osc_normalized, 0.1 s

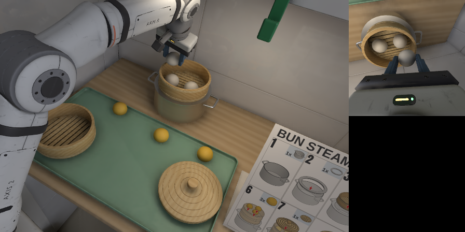R 721 28 1009, 33 20 -92, -13 98 17, 48. Camera 145 -322 1432, 62 33 -72, 58 -80 13

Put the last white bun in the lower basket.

[0.106, -0.054, -0.036, -0.002, -0.004, -0.008, 0.14]
